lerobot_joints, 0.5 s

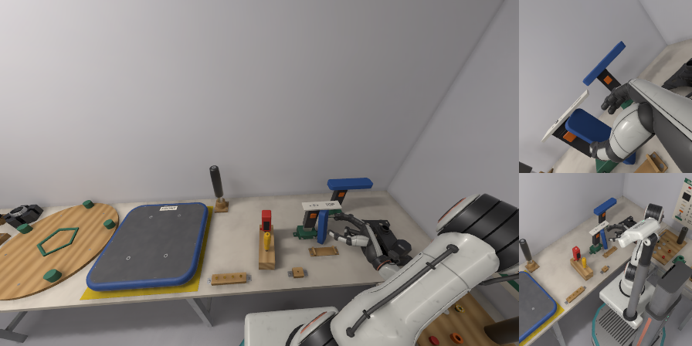R joints 66 41 128 70 96 -114, 478 -229 892, 62 77 -17, 78 -63 -1, 80, tips 22 16 177, 34 117 178, 9 118 178, -14 57 94, -30 55 85. Torso joints 486. Base. Camera 26 149 1566, 79 -5 -62, -7 -100 0
{"j1.pos": 66.0, "j2.pos": 41.2, "j3.pos": 128.3, "j4.pos": 69.6, "j5.pos": 96.1, "j6.pos": -114.3, "grip.pos": 59, "thumb_x.pos": 21.5, "thumb_y.pos": 15.7, "thumb_z.pos": 176.6, "index_x.pos": 33.5, "index_y.pos": 116.6, "index_z.pos": 178.0, "middle_x.pos": 8.8, "middle_y.pos": 117.5, "middle_z.pos": 177.8, "ring_x.pos": -14.1, "ring_y.pos": 57.1, "ring_z.pos": 94.0, "little_x.pos": -30.0, "little_y.pos": 55.4, "little_z.pos": 85.0, "t1.pos": 486.3, "forward.pos": 0.0, "left.pos": 0.0, "turn_left.pos": 0.0}

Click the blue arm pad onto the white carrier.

{"j1.pos": 60.8, "j2.pos": 42.0, "j3.pos": 130.5, "j4.pos": 75.3, "j5.pos": 96.4, "j6.pos": -117.7, "grip.pos": 46, "thumb_x.pos": 21.7, "thumb_y.pos": 24.2, "thumb_z.pos": 176.6, "index_x.pos": 33.5, "index_y.pos": 106.7, "index_z.pos": 178.0, "middle_x.pos": 8.8, "middle_y.pos": 107.4, "middle_z.pos": 177.8, "ring_x.pos": -14.2, "ring_y.pos": 57.2, "ring_z.pos": 94.1, "little_x.pos": -30.4, "little_y.pos": 55.2, "little_z.pos": 85.2, "t1.pos": 486.3, "forward.pos": -0.2, "left.pos": 0.1, "turn_left.pos": 0.0}
